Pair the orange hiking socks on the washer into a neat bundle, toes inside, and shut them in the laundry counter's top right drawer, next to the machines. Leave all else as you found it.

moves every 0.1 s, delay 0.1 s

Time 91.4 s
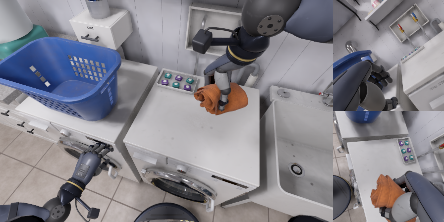C554 R532581318514590460469543585021t515528625i521563626m504563625r487558622l473559609e611525294 L443651309523574563474567430032t515477624i521430625m504430625r488429622l473427609e366581243 E500554

B500500515
B500500513
B500500511
B500500509
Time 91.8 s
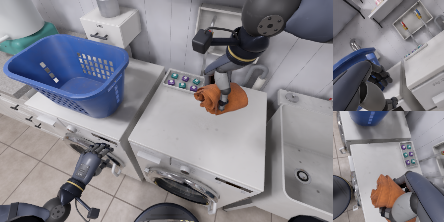C554 R532581318514590460469543585021t515528625i521563626m504563625r487558622l472559609e611525294 L443651309523574563474567430032t515477624i521430625m504430625r488429622l473427609e366581243 E500554

B500500506
B500500503
hold
B500500502
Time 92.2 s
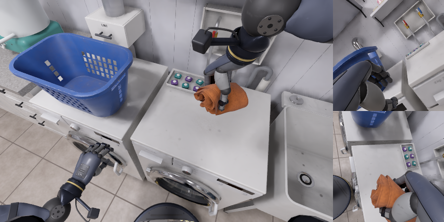C554 R532581318514590460469543585021t515528625i521563626m504563625r487558622l472559609e611525294 L443651309523574563474567430032t515477624i521430625m504430625r488429622l473427609e366581244 E500554

B500500504
B500500508
B500500510
B500500512
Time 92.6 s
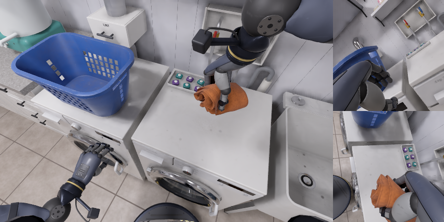C554 R532581318514591460469543585021t515528625i521563626m504563625r487558622l472559609e611525294 L443651309523574563474567430032t515477624i521430625m504430625r488429622l473427609e366581243 E500554

B500500514
B500500516
B500500516
B500500517
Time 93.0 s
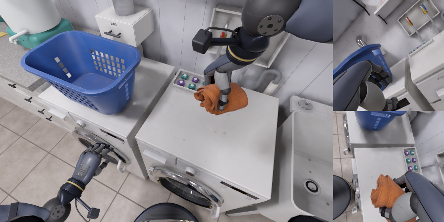C554 R532581318514591460469543585021t515528625i521563626m504563625r487558622l472559609e611525294 L443651309523574563474567430032t515477624i521430625m504430625r488429622l473427609e366581243 E500554

B500500517
B500500517
B500500516
B500500515
